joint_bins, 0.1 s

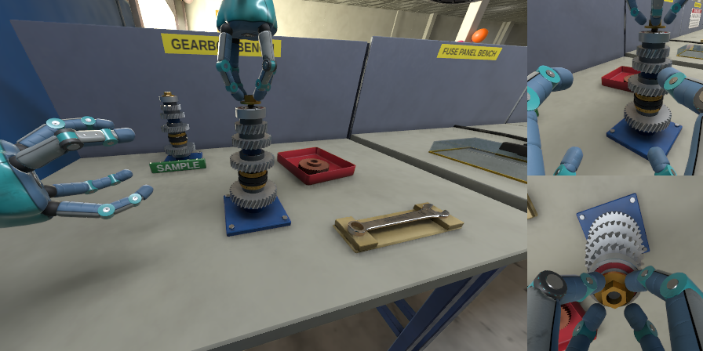R joints 87 50 -63 99 -82 99 -126, 454 -164 246, -1 0 -100, 97 25 -1, 27, tips 0 -20 122, 20 0 123, 0 20 123, -20 0 123. L joints 33 46 -53 117 -129 4 -44, 438 30 170, 43 -90 -1, -64 -31 70, 90, tips 0 52 123, 51 0 123, 0 -51 124, -51 0 123. Torso joints 438. Base. Camera 159 -41 259, 79 -40 -46, -45 -89 0

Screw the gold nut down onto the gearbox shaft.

126 128 131 129 127 129 83 55 128 128 128 128 128 128 128 128 128 128 128 128 128 128 128 128 128 128 128 182 128 128 128 128 128 128 128 128 128 128 128 128 128 128 128 128
